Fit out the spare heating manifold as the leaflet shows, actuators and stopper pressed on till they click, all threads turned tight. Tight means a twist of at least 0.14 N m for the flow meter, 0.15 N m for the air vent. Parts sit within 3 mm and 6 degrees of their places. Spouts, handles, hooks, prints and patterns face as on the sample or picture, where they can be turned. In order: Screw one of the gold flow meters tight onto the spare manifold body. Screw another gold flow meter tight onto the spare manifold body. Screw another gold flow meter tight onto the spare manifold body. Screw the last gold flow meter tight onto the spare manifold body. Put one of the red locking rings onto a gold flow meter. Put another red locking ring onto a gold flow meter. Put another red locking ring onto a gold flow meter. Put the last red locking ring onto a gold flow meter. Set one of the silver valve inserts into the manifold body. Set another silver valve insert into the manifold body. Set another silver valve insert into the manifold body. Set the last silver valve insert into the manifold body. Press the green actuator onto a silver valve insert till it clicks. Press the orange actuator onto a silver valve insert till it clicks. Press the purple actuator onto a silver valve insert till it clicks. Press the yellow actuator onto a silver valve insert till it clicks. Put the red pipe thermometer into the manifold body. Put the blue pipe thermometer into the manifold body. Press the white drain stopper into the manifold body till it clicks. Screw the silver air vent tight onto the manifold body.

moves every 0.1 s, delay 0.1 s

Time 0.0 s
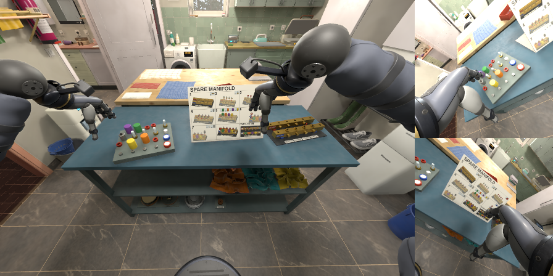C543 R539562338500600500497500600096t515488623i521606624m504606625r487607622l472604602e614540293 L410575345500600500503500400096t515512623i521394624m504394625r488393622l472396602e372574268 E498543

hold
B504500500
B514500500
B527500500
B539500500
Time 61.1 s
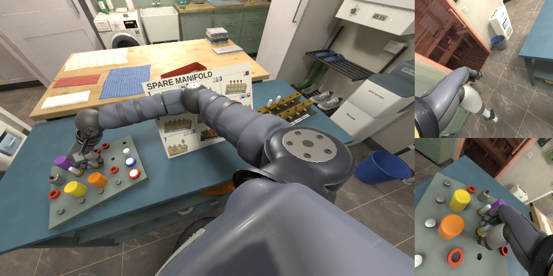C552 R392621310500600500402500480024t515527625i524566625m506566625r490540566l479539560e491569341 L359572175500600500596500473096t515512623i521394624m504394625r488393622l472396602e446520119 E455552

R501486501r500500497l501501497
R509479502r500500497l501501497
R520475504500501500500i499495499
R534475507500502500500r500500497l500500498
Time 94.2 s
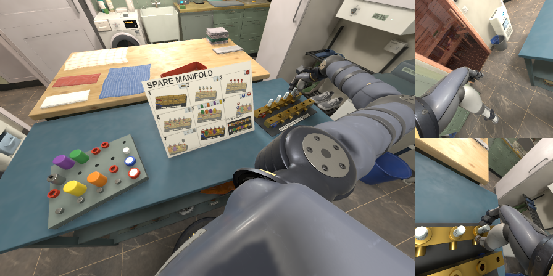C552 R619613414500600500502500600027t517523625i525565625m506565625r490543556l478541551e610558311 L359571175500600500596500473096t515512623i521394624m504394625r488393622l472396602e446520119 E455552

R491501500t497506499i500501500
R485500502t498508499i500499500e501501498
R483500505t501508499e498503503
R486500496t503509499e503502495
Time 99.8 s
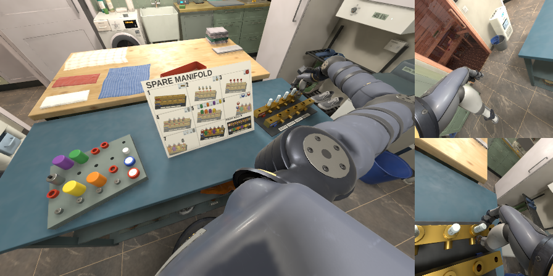C552 R620614414500600500502500600024t515527624i524567625m506566625r490540565l479539558e609558312 L358570175500600500596500473096t515512623i521394624m504394625r487393622l472396602e445520119 E455552

R481500501t503502500m500501500e501500499
R481500504t506503500e499501502 L500500499
R484500497t507505500e503501494 L500500500
R491501487t506508500 L500500501
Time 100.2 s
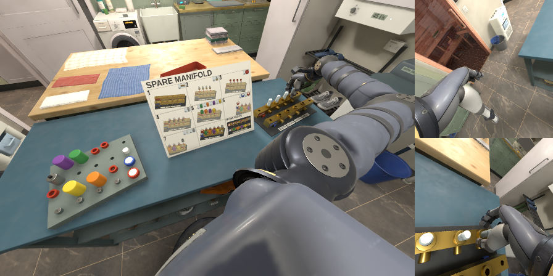C552 R613613415500600500502500600030t514522625i523566626m506567625r490540565l479539558e609558312 L359570175500600500596500473096t515512623i521394624m504394625r487393622l472396602e446520119 E455552

R505501487t502504500
R515502493t499500500
R522502496t498499500 L499500500
R522502497m499495499
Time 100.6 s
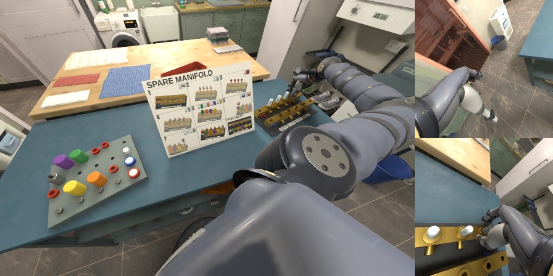C552 R616613412500600501502499600026t516528625i524567626m507571626r490540565l479539559e612558308 L359571175500600500596500473096t515512623i521394624m504394625r487393622l472396602e446520119 E455552

R515502507
R505502515 L501500500
R492500510m501500500 L500500500
R485499500r500500501l500500501
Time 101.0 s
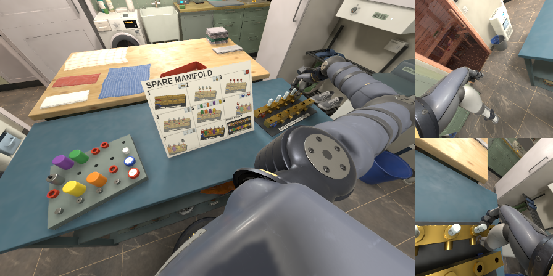C552 R620614415500600500502500600027t514525625i524567626m506566625r490540565l479539559e609559312 L358571175500600500596500473096t515512623i521394624m504394625r487393622l472396602e445520119 E455552

R482499501m500501500
R482500504t504504499
R484500497t505506499 L500500500
R491500486t505509499
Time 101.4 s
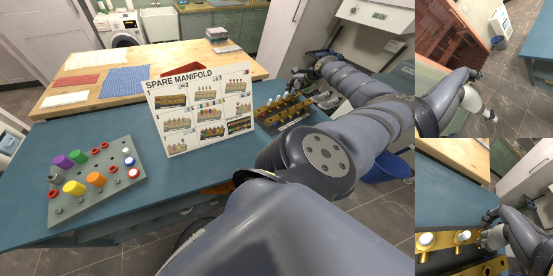C552 R613614415500600500502500600030t513522625i523566626m506567625r490540566l479539559e609558312 L358571175500600500596500473096t515512623i521394624m504394625r488393622l472396602e445520119 E455552

R505500487t502505499
R514501494t499500500r500499500
R521501496m500496499 L499501500
R521502496m500495499
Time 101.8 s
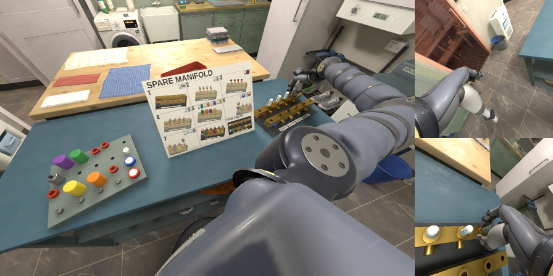C552 R616613412500600500502500600026t516528624i524567626m506571626r490540566l479539559e612558308 L359571175500600500596500473096t515512623i521394624m504394625r487393622l472396602e446520119 E455552

R511502500i500498499m500495499
R501501504t500503500m500495499 L501499500
R494499504t500504500m500495500
R491499502500501500500t500504500i499499500m500496500
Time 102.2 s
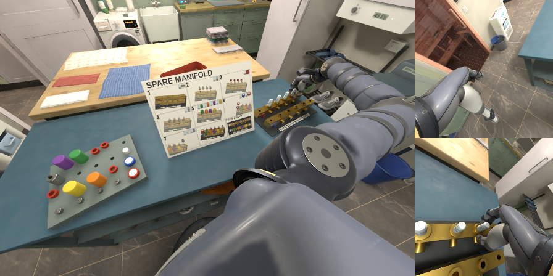C552 R618614412500600500502500600023t515529624i524568625m506564625r490540566l479539559e611558309 L358571175500600500596500473096t515512623i521394624m504394625r487393622l472396602e445520118 E455552

R492499501500502500500t500499500m500496500e500502499
R496499500500505500500t503504499i500498499m500499499 L500500499
R496499501500516500500t504514496i499493498m500494497r500501498l500500498
R496499501500527500500t505524492i499489497m499490495r500500497l501500497 L499501499
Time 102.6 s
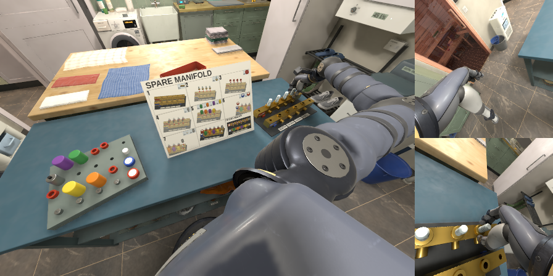C552 R617614413500600500506500600022t513528624i524568625m506562625r490540566l479539559e610558309 L358571175500600500596500473096t515512623i521394624m504394625r488393622l472396602e445520118 E455552

R495499501500532500500t506526491i498489497m499488495r500500497 L499501499
R496499501501532501500t508525491r500500497l501501497
R497499502501527500500t510524491r500500497
R497499502500521500500m500487494r500500497l500500498e494500511
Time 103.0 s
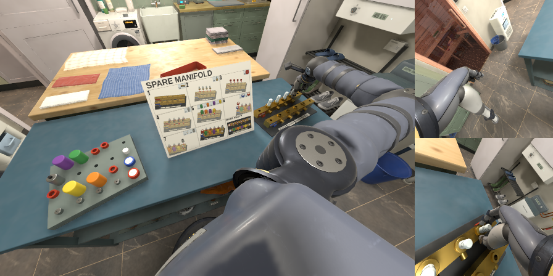C552 R617614412500600500551500586018t508531623i523565625m506562625r490540562l479540555e610554311 L359571175500600500596500473096t515512623i521394624m504394625r488393622l472396602e446520118 E455552

R497498502500516500500t513524491r500500497l500500498
R498499501500511500500 L499500501
R498498501500506500500t514525491r500501498l500501498
hold
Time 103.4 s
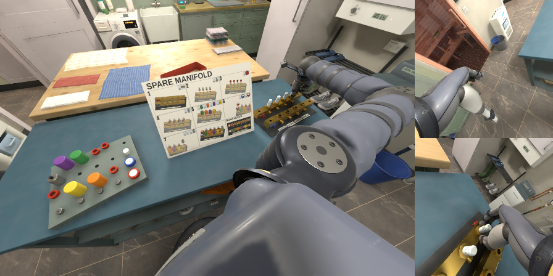C552 R617615412500600500567500574018t508531623i523565625m506562625r490540559l479540553e608555314 L359571175499600500596500473096t515512623i521394624m504394625r487393622l472396602e445520118 E455552

hold
R498499502501505501500t515525491r499501498l500501499
R497499502501509501500t512519494i499493498m499490496r500501499
R497499502500507500500t504507499i500498500m500497499
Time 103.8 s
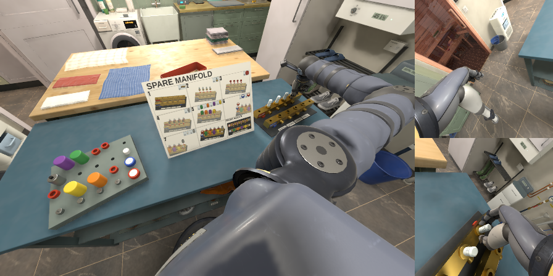C552 R617615412500600500570500571018t509531623i523565625m506562625r490541557l478541552e608554315 L358571175500600500596500473096t515512623i521394624m504394625r487393622l472396602e445520119 E455552

Rt500499500i500501500m500501500r500499501l500499501
R498499502500501500500t500498500i500502500m500503500r500499501
Rt501497500i500503500m500504500
R498499501t502496500i500504500m500504500
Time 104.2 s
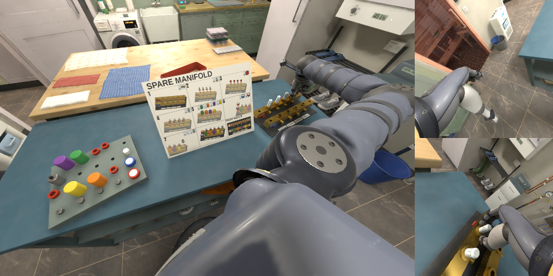C552 R617615412500600500575500567022t507529623i524567625m506564625r490541558l478541552e608554316 L359571175500600500596500473096t515512623i521394624m504394625r487393622l472396602e446520118 E455552

Rt505490500i500507500m500509500r500500502l501499502
Rt506492500i500504500r500499506l501498503
Rt505496500m500505500l501499505 L500500500
Rt503500500m500501500
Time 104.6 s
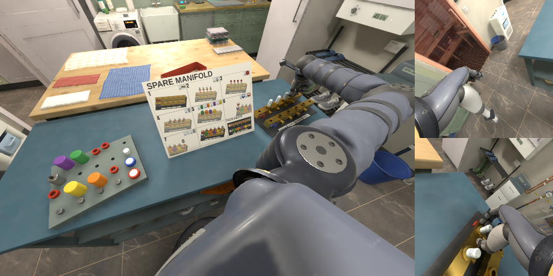C552 R616615413500600500575500567038t513520624i524573625m506573625r491540562l479539555e608554316 L359571175500600500596500473096t515512623i521394624m504394625r488393622l472396602e446520118 E455552

Rt501500501r500500502l500500503
R500499500500495500500t501500501r500500502
R500498500500491500500l500500502
R501493500r499501501
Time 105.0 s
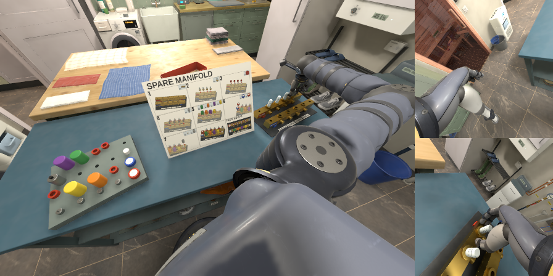C552 R616614413500600500573500569039t514520624i524573625m506574625r491540565l479539558e608554315 L359571175500600500596500473096t515512623i521394624m504394625r487393622l472396602e446520118 E455552

R500486500500498500500
R498475500500498500500r500500501
R496467498500497500500i500501500
R489461490500493500500e506503489
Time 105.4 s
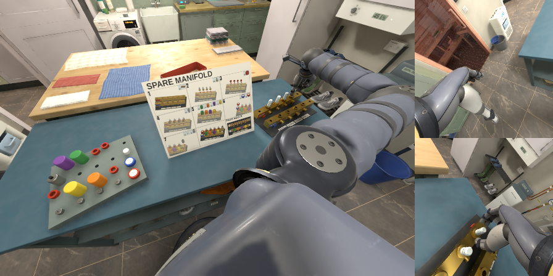C552 R616608413500600500568500573038t515520624i524573625m506574625r490540566l479539560e609554314 L359571175500600500596500473096t515512623i521394624m504394625r487393622l472396602e446520118 E455552

R481459481500489500500e510503480
R472464474500486500500e511500476
R466472469500484500500e510502476
R462477468500483501500
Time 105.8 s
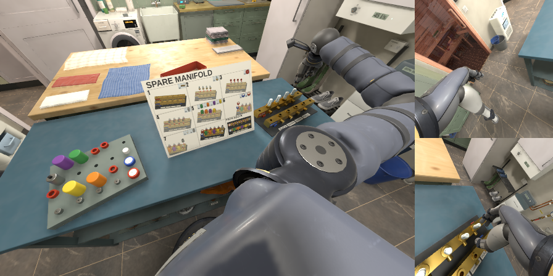C552 R608591405500600500557499582039t515520624i524574625m506574625r490540566l479539560e612553306 L359570175500600500596500473096t515512623i521394624m504394625r487393622l472396602e446520118 E455552

R459481467499483501500
R458484468499483500500
R456486469499483500500
R454486471499482501500e502504492
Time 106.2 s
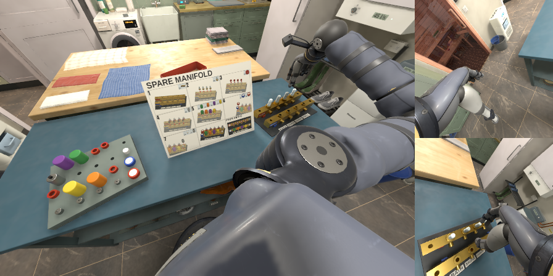C552 R589581390501600501531499595039t515520624i524574625m506574625r490540566l479539560e616554297 L359571175500600500596500473096t515512623i521394624m504394625r488393622l472396602e446520118 E455552

R453486473499482501500e501505497
R451487475499483501500e498502505
R450488477499483500500e498501509
R449488479499483501500e497499513
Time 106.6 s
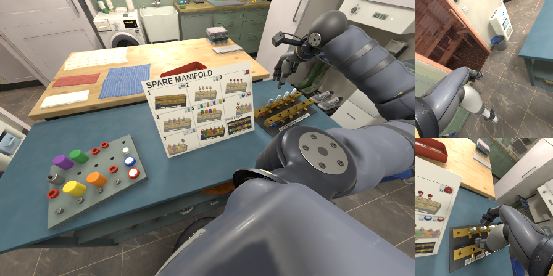C552 R569575378500600501506499600039t515520624i524574625m506574625r490540566l479539560e616556295 L358571175500600500596500473096t515512623i521394624m504394625r487393622l472396602e446520119 E455552

R449490479499483501500e495498517
R449489480499483501500e492497523
R449490481500483500500e490497527
R449491482500483500500e487498531
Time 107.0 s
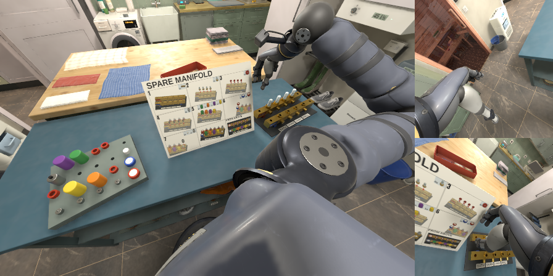C552 R547571369500600500481500598039t515520624i524574625m506574625r490540566l479539560e614555302 L359571175500600500596500473096t515512623i521394624m504394625r488393622l472396602e446520119 E455552

R448492482499483501500
R448492482499483501500
R449494482500483500500
R449495481500484500500
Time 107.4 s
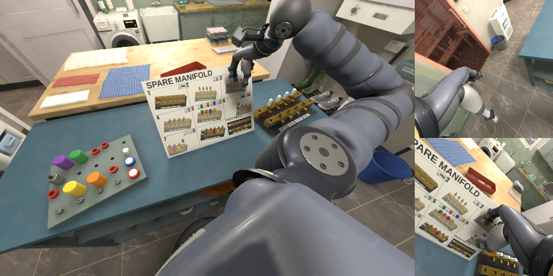C552 R525567361500600500457500590039t515520624i524574625m506574625r490540566l479539560e607552317 L359571175500600500596500473096t515512623i521394624m504394625r487393622l472396602e446520118 E455552

R449496481500484501500
R449499480499484501500
R449501479499485500500
R450504478500486500500
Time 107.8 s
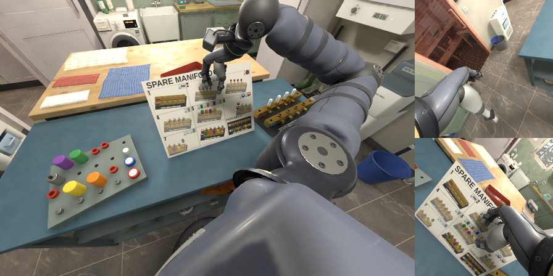C552 R503566353500600500436500577039t515520624i524574625m506574625r490540566l479539560e595549333 L359571175500600500596500473096t515512623i521394624m504394625r488393622l472396602e446520118 E455552

R451506477500487501500
R452509475500489501500e457493526
R453511474500490500500e455494525
R454513474500492500500
